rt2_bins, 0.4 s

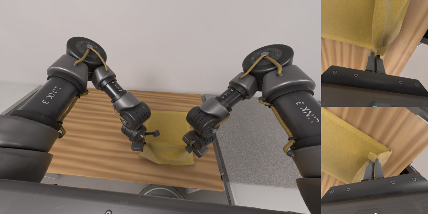R 361 -132 251, 16 -1 -99, -72 -68 -11, 4. L 365 128 251, 16 0 -99, -99 2 -16, 3. Base. Head 5 48. Camera 129 7 827, 67 6 -74, 9 -100 0

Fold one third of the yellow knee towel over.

0 160 127 108 128 93 128 251 161 127 108 127 93 128 255 128 128 128 128 128
